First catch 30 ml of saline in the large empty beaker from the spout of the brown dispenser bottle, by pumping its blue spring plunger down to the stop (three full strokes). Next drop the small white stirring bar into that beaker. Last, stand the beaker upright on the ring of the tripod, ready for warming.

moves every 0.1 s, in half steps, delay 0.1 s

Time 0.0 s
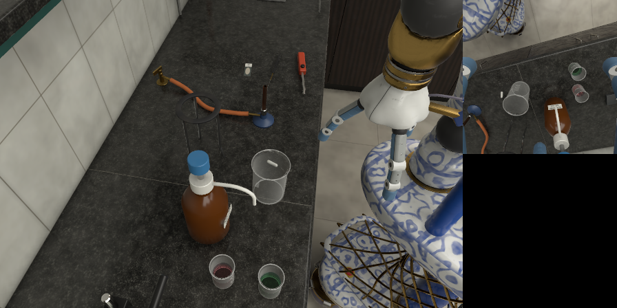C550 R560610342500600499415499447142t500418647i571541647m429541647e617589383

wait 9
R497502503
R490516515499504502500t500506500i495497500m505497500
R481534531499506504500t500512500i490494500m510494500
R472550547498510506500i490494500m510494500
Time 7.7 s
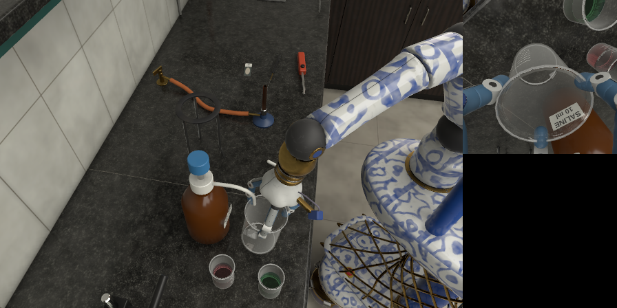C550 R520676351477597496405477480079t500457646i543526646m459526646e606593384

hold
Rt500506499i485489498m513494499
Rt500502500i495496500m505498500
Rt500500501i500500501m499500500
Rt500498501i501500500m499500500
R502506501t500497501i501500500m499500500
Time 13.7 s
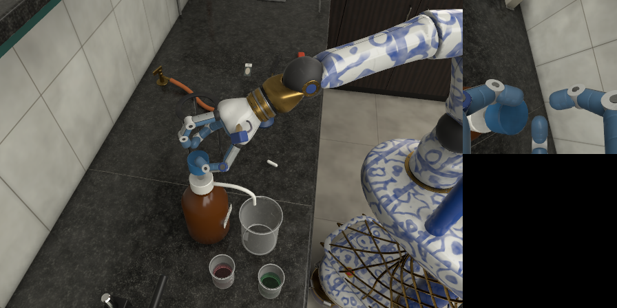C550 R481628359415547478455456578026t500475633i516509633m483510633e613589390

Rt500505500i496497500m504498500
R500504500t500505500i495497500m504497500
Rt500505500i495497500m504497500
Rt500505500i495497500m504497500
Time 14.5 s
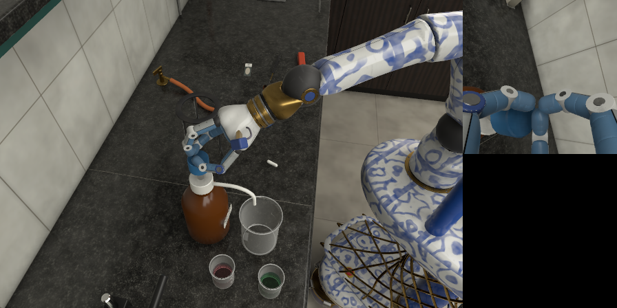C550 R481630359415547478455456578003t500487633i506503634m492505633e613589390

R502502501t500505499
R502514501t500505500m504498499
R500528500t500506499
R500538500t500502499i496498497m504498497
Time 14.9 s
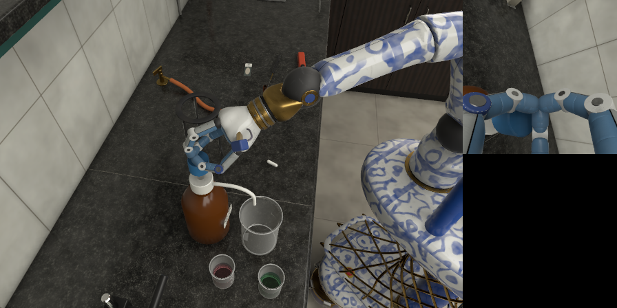C550 R481633359415547478455455578000t500492634i507503635m494505635e612589390

R500542500t500506495i489494492m510493492
R499542502t500511490i482490484m517489484
R500538500t500514488i478488479m520487479
R498528499
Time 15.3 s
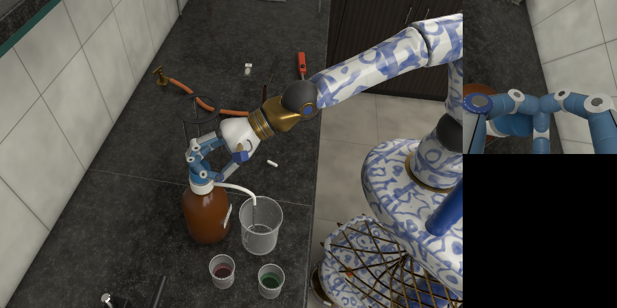C550 R481639359414546478456455578000t500493632i506503633m496505633e611590391

Rm519487481
hold
hold
hold
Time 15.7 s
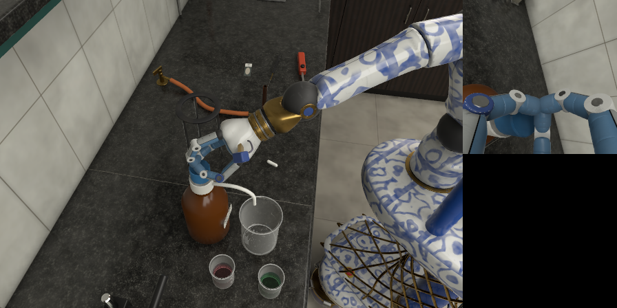C550 R481639359414546478456456578000t500494632i506503633m496505633e611590390

hold
R497512500
R497496500
R497478500
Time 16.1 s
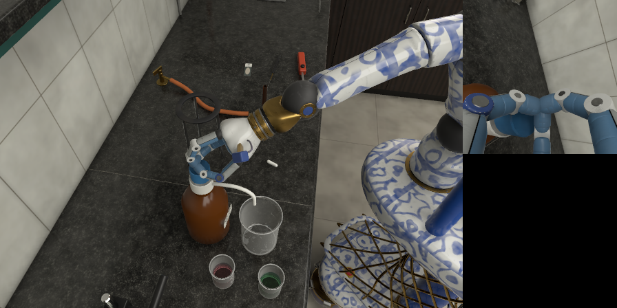C550 R481638359415548478455456578000t500494632i506503633m496505633e611590390

R497466500
R497470500499500502500
R499474502i479489481
R500484500
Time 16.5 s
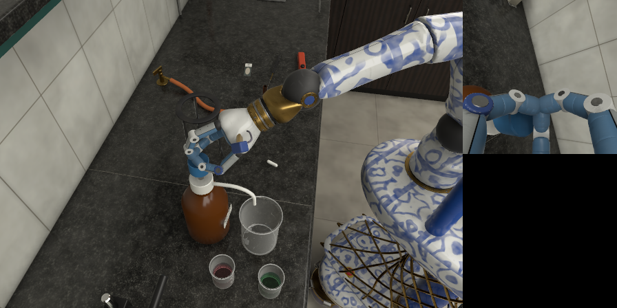C550 R481632359415547478455456578000t500493632i506502633m496504633e613589390

R498496499t500512490i481490483m517488483
R498514499t500508494i485493489m513491489
R500528500t500509493i485492488m513491488
R500534500t500507494i487493490m512492490
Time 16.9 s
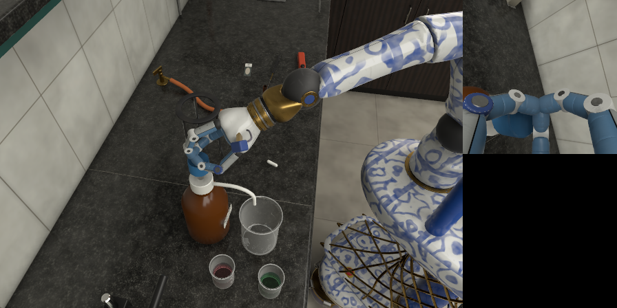C550 R481634359414547478455456578000t500493632i506502633m496504633e612589390

R500536500t500509493i485492488m513491488
R500536500t500510492i483491486m515490486
R500536500t500512490i481491483m516489484
R500526500t500513489i479490481m518488482
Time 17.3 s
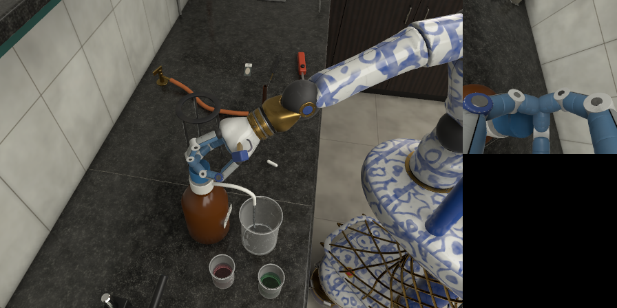C550 R481639359414546478456455578000t500493632i506502633m497504633e611590391

Rt500514489i479489480m518487481
hold
hold
hold
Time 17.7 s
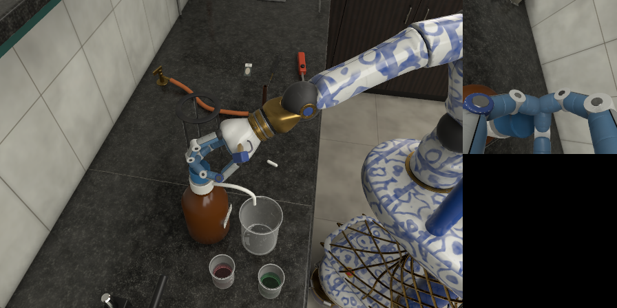C550 R481639359414546478456456578000t500494632i506503633m497505633e611590391

hold
R499498502
R499476502
R499460502
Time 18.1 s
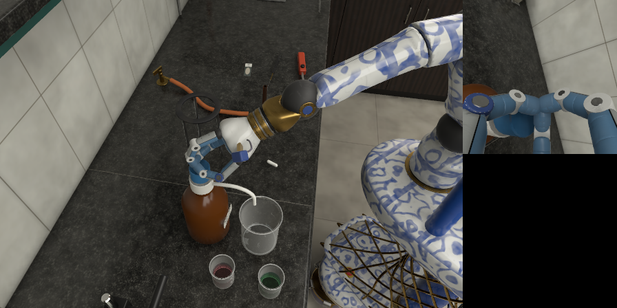C550 R481636359415547478455456578000t500494632i506502633m497504633e612589390

R499462502
R499476502
R500492500
R498512499t500512490i481490483m517488483
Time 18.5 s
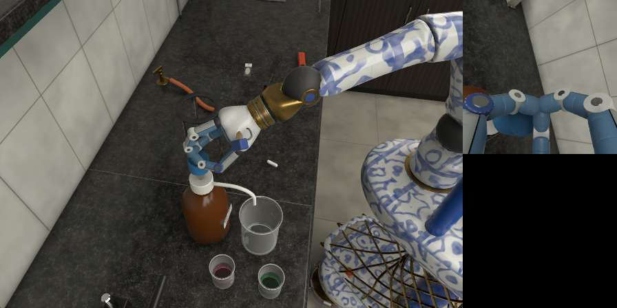C550 R481631359415547478455456578000t500494632i506502633m496504633e613589390

R500526500t500508494i485493489m512491489
R500534500t500506495i487494491m510492491
R500538500t500508494i485493489m512491489
R500536500t500510492i483492486m514490487
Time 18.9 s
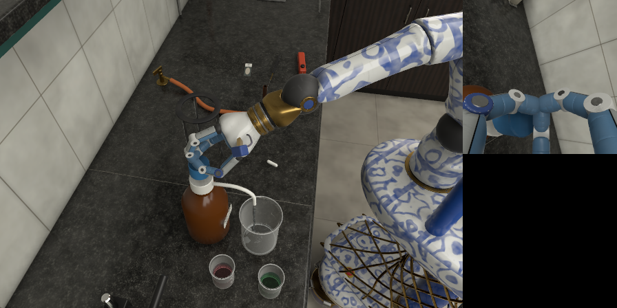C550 R481637359414547478456456578000t500493633i506502634m496504633e612589391

R500534500t500511491i482491484m515489485
R500524500t500513490i480490482m517488483
Rt500514489i479489480m518487481
hold
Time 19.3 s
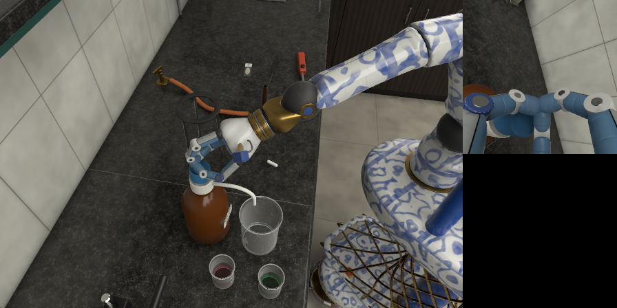C550 R481639359414546478456456578000t500494632i506502633m497505633e611590391

hold
hold
hold
hold
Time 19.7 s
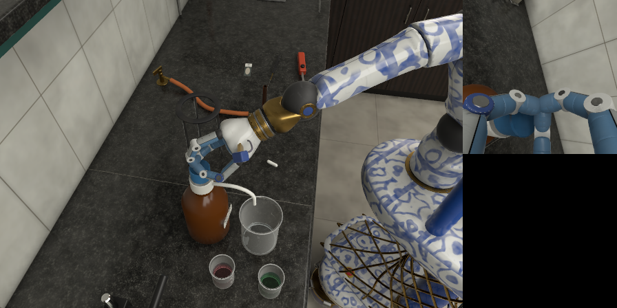C550 R481639359414546478456456578000t500494632i506502633m497505633e611590391

hold
hold
R499498502t500511490i481490482m516488483
R499476502t500501495i492497491m504494491
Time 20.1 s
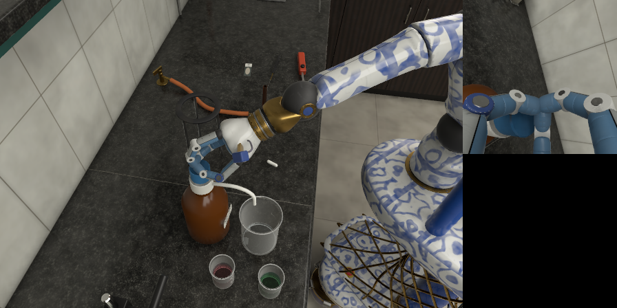C550 R481639359415547478455456578000t500494632i506502633m497505633e611590391

R503460505501498498500t500488499i508506498m489503498
R511468512505496494500t500485501i514510500m483508500
R525502530510490485500t500483504m482509502
R540538546514484478500t500486504m489506502
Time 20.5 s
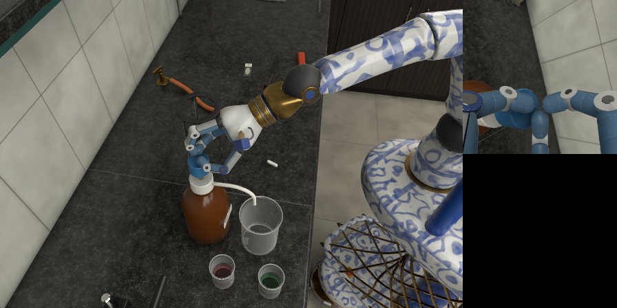C550 R484634362418553477450456574023t500481632i517509632m483510632e614588393

R547558555517482475500t500490503m496502501
R547564555518482473500t500492502e507496519
R547560552517482472500t500501499
R550558552518482471500t500504498
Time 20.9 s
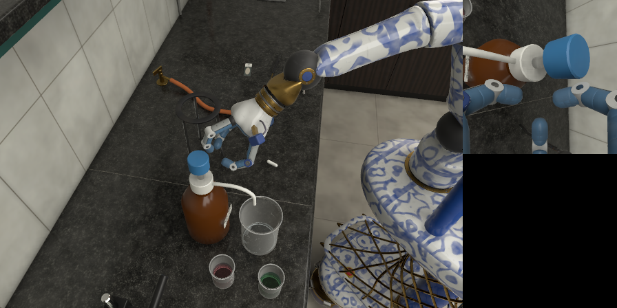C550 R495647373433570475433458561035t500471634i520512633m479512633e616587399

R549558554518482471500
R549560554518482471500t500503499
R549560554519482472500
R549560554519482472500
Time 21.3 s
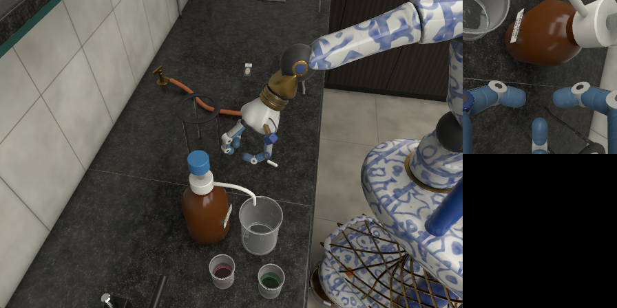C550 R506660385452585478418466545032t500476632i521512633m479512633e614587401

R549560554518482471500
R549560554518482471500
R549560554519482472500
R549560554519482472500
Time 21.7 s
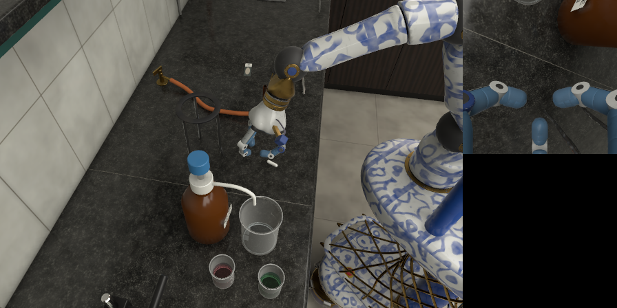C550 R517674396473595485407478529032t500476632i521512633m479512633e611589403

R547560552518482471500
R547562552519484472500
R544566547517484475500
R538566539514486478500
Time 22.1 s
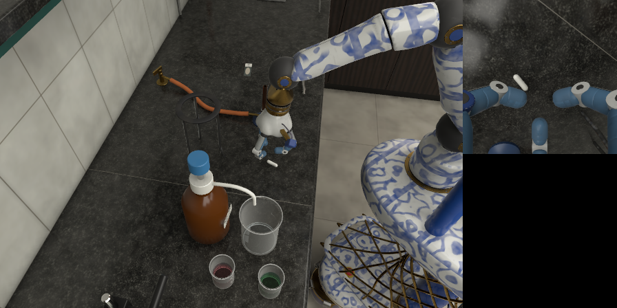C550 R527688408493600495401494515032t500476632i521512633m479512633e605592404

R524560524510492485500
R511548509
R503528503
hold
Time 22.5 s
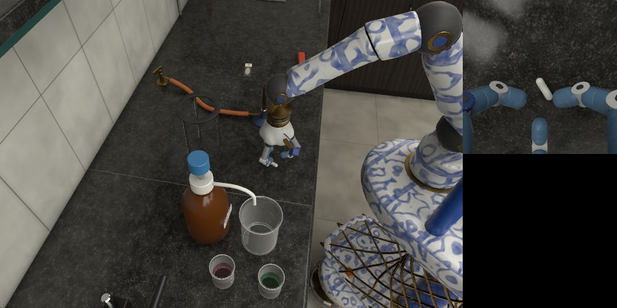C550 R531699411500600500401500512032t500476632i521512633m479512633e600595405

hold
hold
hold
R500516500
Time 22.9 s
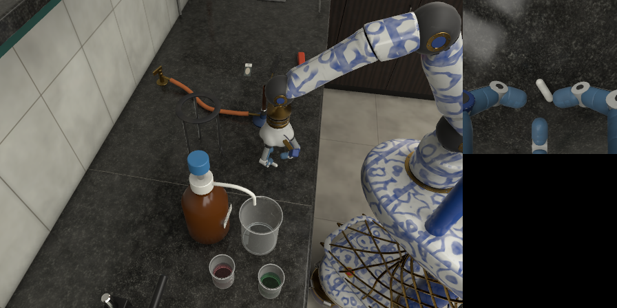C550 R530699411500600500401500512032t500476632i521512633m479512633e600595405

R500532500e484510494
R499536502
R498530499
R500518500
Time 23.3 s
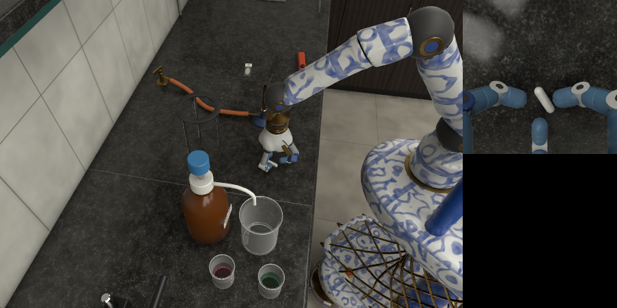C550 R530705411500600500401500512032t500476632i521512633m479512633e597597404

hold
hold
Rt500502500i498499500m502499500
Rt500504500i496498500m504498500
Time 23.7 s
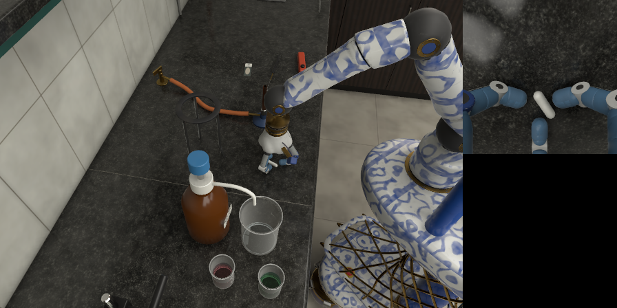C550 R530706411500600500401500512031t500476632i520512632m480512632e597597404

Rt500504500m504498500
Rt500504500i496498500m504498500
Rt500503500i496498500m504498500
Rt500503500i496498500m504498500
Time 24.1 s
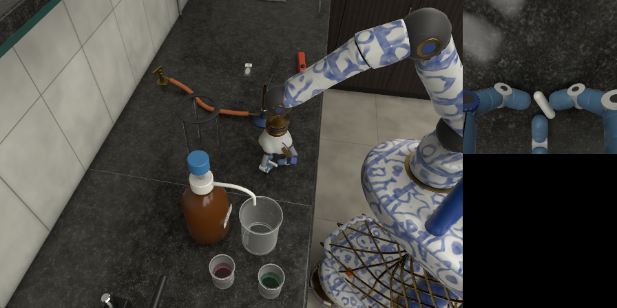C550 R530706411500600500401500512021t500481632i516509632m484509632e596597404

Rt500503500i496498500m504498500
Rt500504500i496498500m504498500
Rt500504500i500500501m504498500
Rt500500499i498499499m501499499
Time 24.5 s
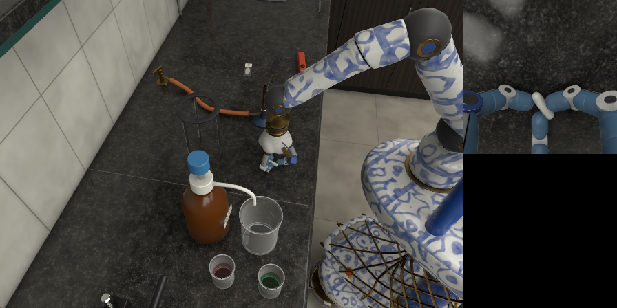C550 R530706411500600500401500512013t500485633i513508633m488507633e597597404

Rt500502497i495497496m504498496
Rt500504496i491495493m507496494
Ri491494493m508496494
Rt500505498i491494495
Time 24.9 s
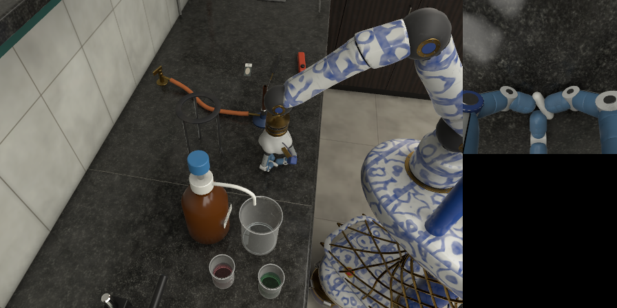C550 R530706411500600500401500512009t500487630i512507631m490502630e596597404

hold
Ri491494495m507501497
hold
R502498501m506503498
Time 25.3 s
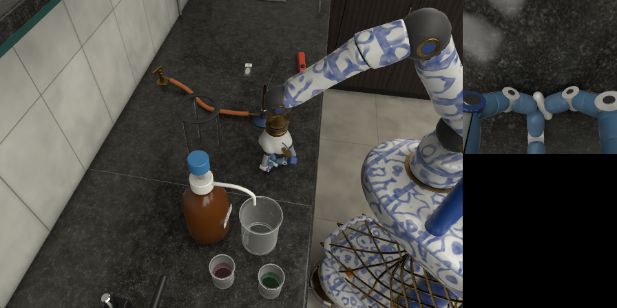C550 R530706411500600500401500512007t500488631i512507631m491500629e596597404

R500486500
R500470497
R498452490500496503500
R497438476499492504500m507503497
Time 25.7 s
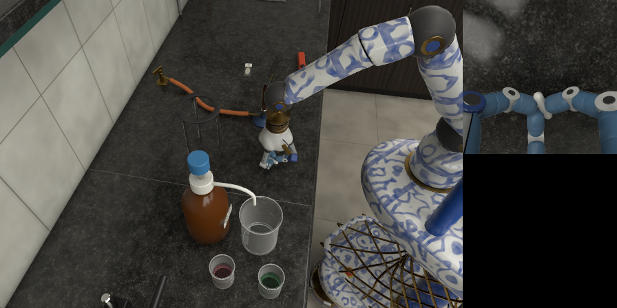C550 R530700410499600500401499511007t500488631i511507631m491500629e600595404

R491440450499488507500m507504497
R487448424501484511500
R486450413499484513500i491493494
R487448414498486511500
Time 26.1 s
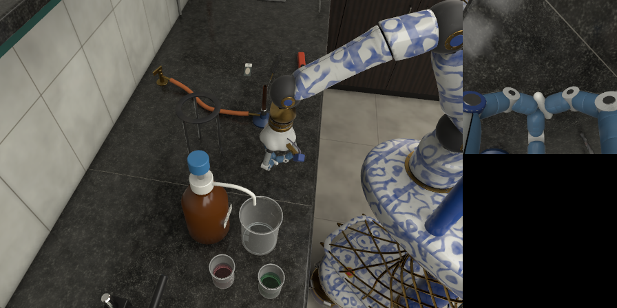C550 R528688395491600499400491500007t500488631i512508631m491500629e606591400

R490446417498488509500
R490446417499490507500
R489446416500490506500m507505498
R489450416500490506500
